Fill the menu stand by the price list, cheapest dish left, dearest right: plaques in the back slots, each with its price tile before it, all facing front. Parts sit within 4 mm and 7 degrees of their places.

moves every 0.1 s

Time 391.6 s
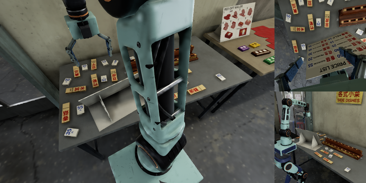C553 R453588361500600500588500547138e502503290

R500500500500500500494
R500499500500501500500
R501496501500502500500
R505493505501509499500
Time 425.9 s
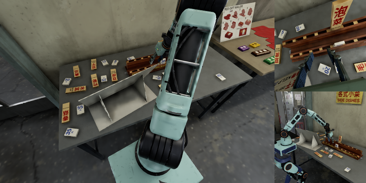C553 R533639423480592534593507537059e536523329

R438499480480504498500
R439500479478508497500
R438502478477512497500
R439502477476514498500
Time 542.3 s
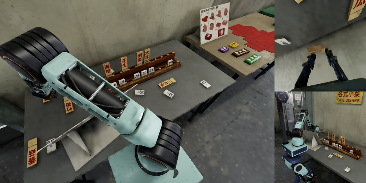C553 R382636390479546586402495479040e450538303

R545453489489528505500
R549455489487531507500
R551457488485534509500
R551460489484535511500
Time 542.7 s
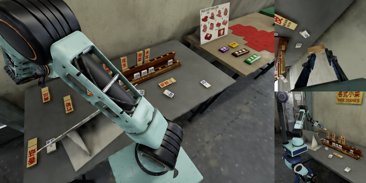C553 R402616385509560579404484523040e463524301

R552461489483537514500
R552463490484537517500
R552465492485537519500
R550466493487537521500
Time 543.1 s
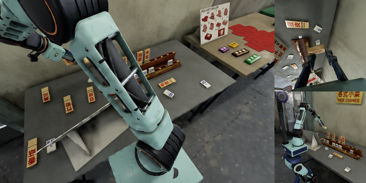C553 R425600381527581553436474572040e478515301

R548469495489536523500
R546473497491535525500
R545477499493534527500
R544480500495533528500
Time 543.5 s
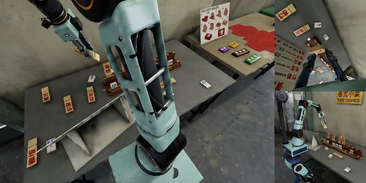C553 R442589379518593531484471594040e496506297

R541485502498531529500
R538492504500531530500
R536501506503530531500
R533511509505529530500
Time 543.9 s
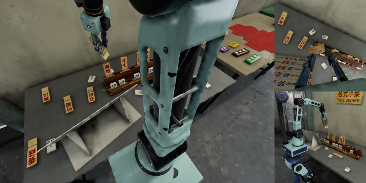C553 R459584380488595529541479589040e512501282

R529527512506529528500
R523541514505527525500
R517551515503522519500
R511553514501516511500
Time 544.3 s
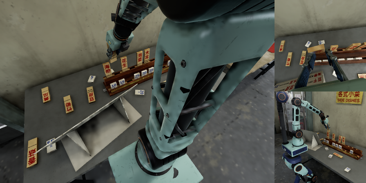C553 R472600386466581547580499559040e516500279

R504550512500510505500
R500544510499506502500
R497536508499503501500
R496530508
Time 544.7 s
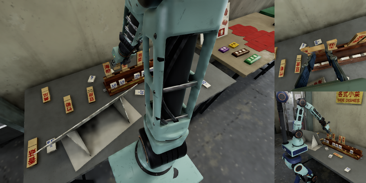C553 R473619391467580550587504549040e511503293

R496523506500500501500
R496515504
R497509502
R498504502
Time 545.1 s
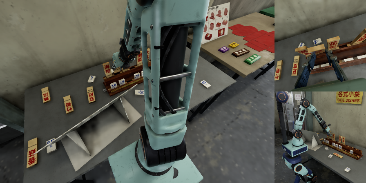C553 R472626393467580550587505549040e511505300

hold
hold
hold
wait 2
R497503503500501499500
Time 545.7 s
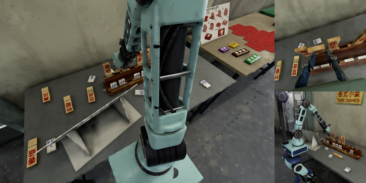C553 R472627393467580550587505549040e511505301

R495506506
R496508505
R498508502
R500508501
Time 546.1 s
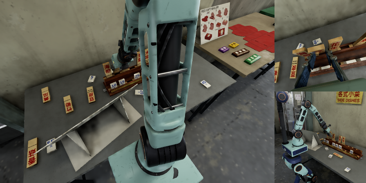C553 R470630395468580551587504549040e510507305

R501509500
R503507498
R506506497
R504507496497501498500
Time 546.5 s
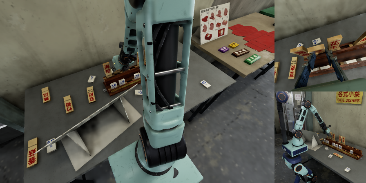C553 R471631395467579551587504549040e509507306

R501507499496501496500
R499507501496501495500
R499507502496500496500e492503505
R498509503495500496500e481504504
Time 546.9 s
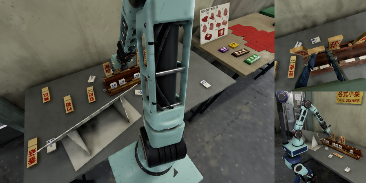C553 R471631395472583549587501548041e508507306

R497511504494501495500e470506503
R496513505493501494500e467509504
R496516505493501495500
R497519504494500496500
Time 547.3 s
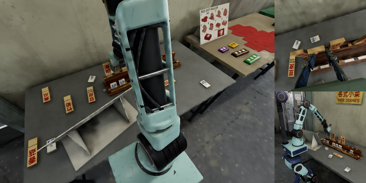C553 R469631397477587543588500548041e498508306

R498521502496500497500
R499521500
R500520499
hold
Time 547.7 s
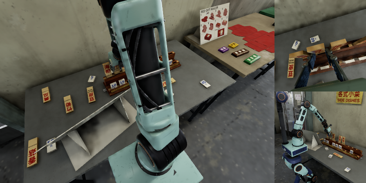C553 R469632398478587543588499548041e496509306

hold
R500507499498500499500
R500496500500500500500
R500491500
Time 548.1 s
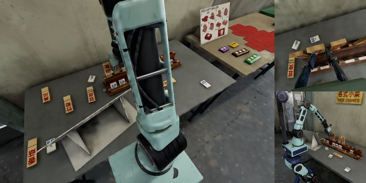C553 R470631396478587543588499548040e498508304

R500489500501500500500
R501493496503500503500
R503495492505500506500
R505494492506499507500
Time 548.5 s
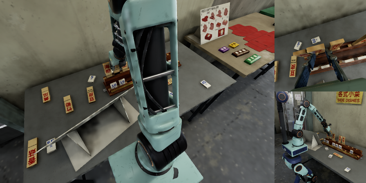C553 R470629395475585546588500548040e503506302

R504495492505499506500e526495497
R504496494504499505500e517497496
R501498496e510498498
hold
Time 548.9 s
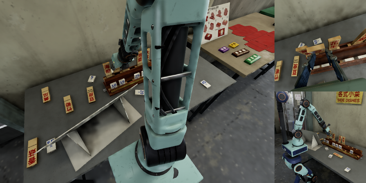C553 R471626392468580551587504549040e512505300

hold
hold
hold
R499504504
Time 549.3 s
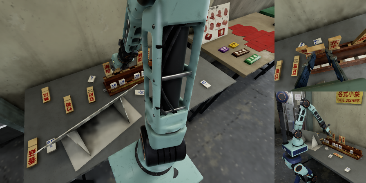C553 R471627392468580551587504549040e512505301

R498508507
R498510506
R499509503500501500500
R499508501
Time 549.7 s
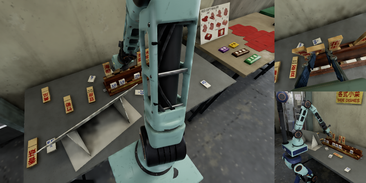C553 R471631394468580551587504548040e510507305

R500509500
R504507499
R506504497
R504505497498500498500e509501504
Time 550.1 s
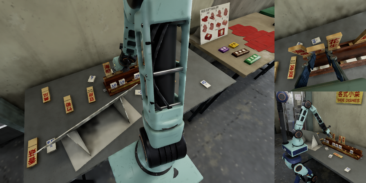C553 R472633394468580551587504548040e508507306

R500503500497500496500e512501505
R498503501496500496500e496502503
R498503502496500495500
R497503502495501494500
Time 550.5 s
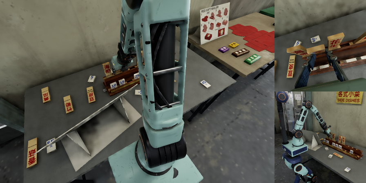C553 R471634394471583548587502549041e506508307

R496504502494501494500
R496506503495500495500
R498506502497500497500
R499504501
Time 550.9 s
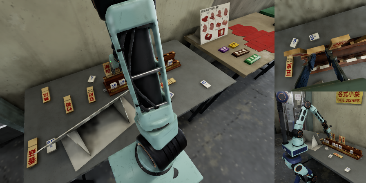C553 R470636395479589541588499548040e494510307

R500503501
R500503501
hold
hold
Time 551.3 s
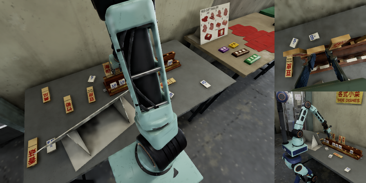C553 R470637396479589541588499548040e494511307

R500500500
hold
hold
hold
R500501501500500500510
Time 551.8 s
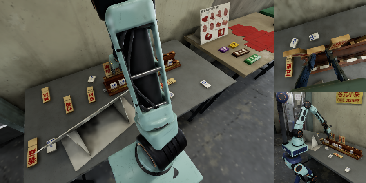C553 R470637396479589541588499548040e494510307

R500501501500500500506
hold
R500499500
R500498499
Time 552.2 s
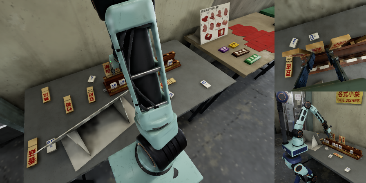C553 R470637396479589540588499548047e494511307

R501496497
R503492494
R506486490
R511481486499503501500
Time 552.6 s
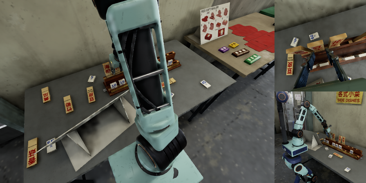C553 R471633393479589541588499548047e496508303

R518478484496509503500
R527479484492516506512
R536487483485525508500
R541496482477530509500
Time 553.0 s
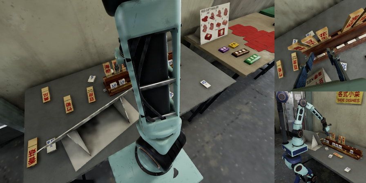C553 R482625386480591535596511526058e501504294

R539504480471531509500
R534510479468530510500
R527514480468529511500
R523516481468529512500
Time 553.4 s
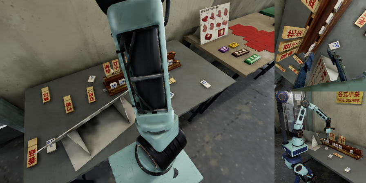C553 R496628377474596503593526474059e498509305

R519518483469529514500
R515519486471530516500
R512520490474530518500e514535553
R511521494476531519500
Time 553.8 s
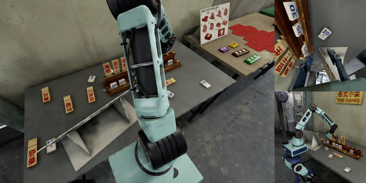C553 R503635371452585481568524431059e500522328

R511523498478532519500
R513526500480533520500
R515529502483533518500
R516531502487529514500
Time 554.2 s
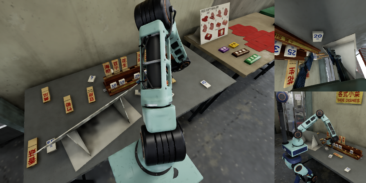C553 R508645370422561489521510403059e516539346

R513527501492520507500
R509520500496512502500
R504511500
R502504500500502499500
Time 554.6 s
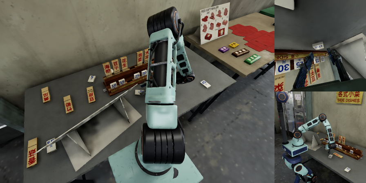C553 R513656370415552505494500400059e524547351

R500501500
Re495501501
hold
hold
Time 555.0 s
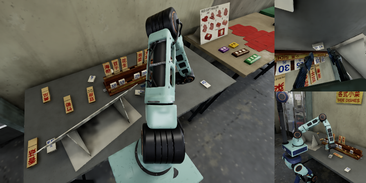C553 R513656370415553506493500400059e523547351

hold
R500508500
R501515500
R501515500
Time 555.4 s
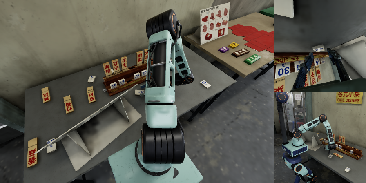C553 R513659370415553506493500400059e523550352

R500509500
R500504500
hold
hold
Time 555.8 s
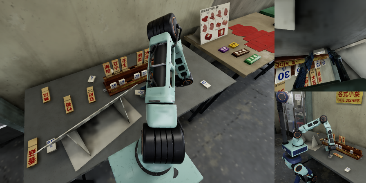C553 R513662370415553506493500400059e524552353

R500500500500499500471
hold
R499500500500500500500
hold
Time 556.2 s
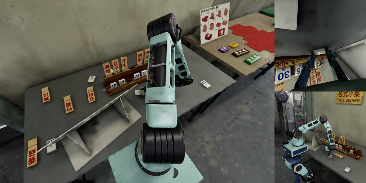C553 R513662370415553505494500400042e524552353

hold
hold
hold
hold
R500496500
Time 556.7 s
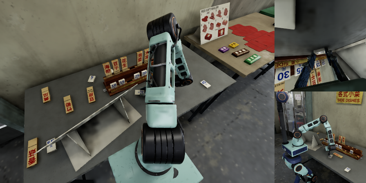C553 R513662370415553505494500400041e524552353

R500491500
R500479500500500499500
R499466501501500498500
R498456500503498492500
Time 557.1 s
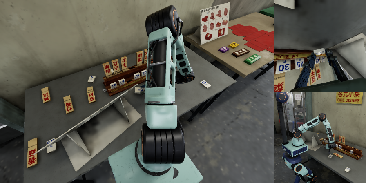C553 R513655370416554506493500400041e522544349

R498454498505495485500e466446460
R500462493507487476500
R504472488510479471500
R509477489513473470500
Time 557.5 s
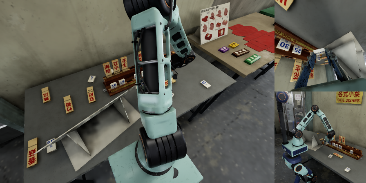C553 R513637367438578501513511402041e506521328

R511479492515471471500
R509479498516469474500
R507477503518467477500
R503474508520465480500
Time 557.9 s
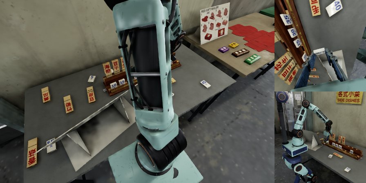C553 R516628366468595500555519418041e502507303

R497473511520464483500
R490473515520463486500
R483475516520462489500
R477478516518461492500
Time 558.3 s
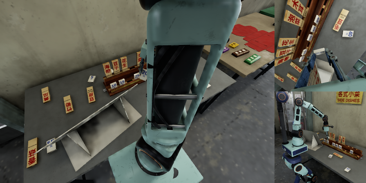C553 R513616372487597521595518474041e514501283

R472483516517461493500
R470492516514464494500
R469501515511467494500
R471515517508472493500
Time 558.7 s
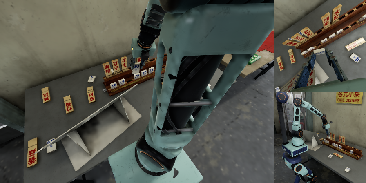C553 R500612379482593532595508530041e515500281

R474529519505478492500e454508530
R481543521502488492500
R487550520500496493500
R493546515499500495500
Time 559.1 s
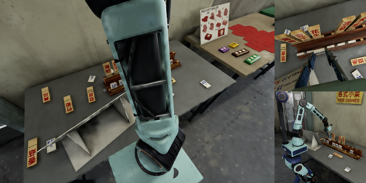C553 R492628387486594531587496550041e495507297

R495534511
R497520506
R499509503
R500503500
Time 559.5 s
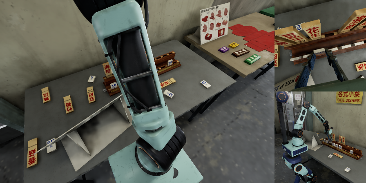C553 R490639391488594531587494550041e490511306

R500501500
hold
hold
hold
R501506500499500499500
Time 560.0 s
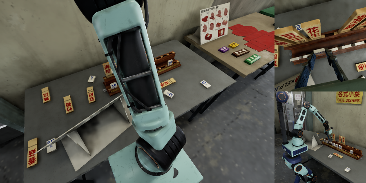C553 R490639391488594531587495549041e490511306

R501512500
R501513500
R500510499
R496506501
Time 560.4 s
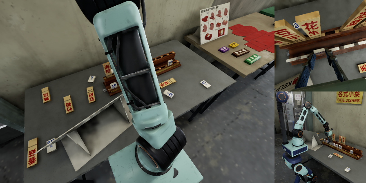C553 R490644390489595530587494550041e489513309

R494504502501500501500
R497506500504500505500
R502505498508501509500
R503504498509501509500e542492506
